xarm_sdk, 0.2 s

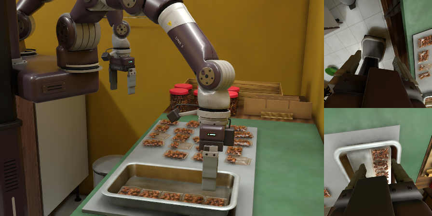R 40 -704 872, -11 -6 -99, -81 -58 12, 75. L 348 -31 919, 0 0 -100, 0 -100 0, 94. Base. Camera -606 -1205 1248, 68 68 -26, 71 -70 1
right.set_servo_cartesian([40.2, -704.1, 872.2, 173.0, 0.6, -54.4])
right.set_gripper_position(676)
left.set_servo_cartesian([348.5, -31.5, 919.1, -179.8, 0.1, 0.0])
left.set_gripper_position(850)
base.move(0.0, 0.0, 0.0)

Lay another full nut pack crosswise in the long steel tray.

right.set_servo_cartesian([69.7, -659.3, 876.7, 176.6, 1.4, -40.3])
left.set_servo_cartesian([348.6, -31.5, 919.1, -179.9, 0.1, 0.0])
